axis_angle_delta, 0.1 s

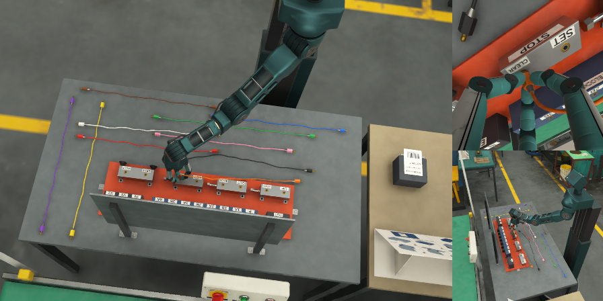R 478 -374 70, 29 16 -94, 81 48 33, 8, tips 0 -12 151, 11 6 152, -11 6 151. Base. Camera 1121 -225 1927, -39 1 -92, -12 99 6

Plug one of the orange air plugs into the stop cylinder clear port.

position: 0.2 0.1 -0.9; rotation: 0.50 0.86 -0.12 0.1; gripper: 1.7; thumb: 0.0 2.3 -1.5; index: -2.9 -1.7 -2.3; middle: 2.8 -1.6 -2.2
base: 0.0 0.0 0.0
